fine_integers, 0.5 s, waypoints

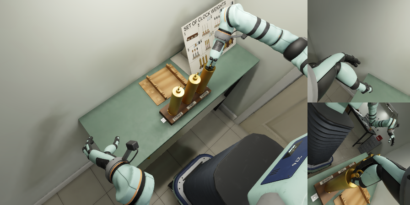R 481 -195 243, 0 -1 -100, -31 95 -1, 11, tips 13 26 104, 20 49 105, 4 50 105. L 469 350 322, 63 -44 -64, -58 -82 0, 66, tips 13 0 105, 20 -79 106, 5 -79 105. Base. Camera 265 337 866, 34 -31 -89, -65 -76 2
48060,-19525,24331,4975,-31010,100,1059,1289,2646,10441,1968,4888,10510,411,5043,10494,46898,35031,32153,25119,-7997,11772,6640,1252,3,10487,1993,-7890,10566,528,-7904,10525,0,0,0

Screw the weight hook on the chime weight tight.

48061,-19580,24377,-11736,-29113,74,0,1537,5044,9459,1759,3782,10095,421,3993,10019,46817,34967,32206,25122,-7998,11782,6619,1236,-10,10489,1994,-7872,10568,525,-7889,10525,-1,-7,3
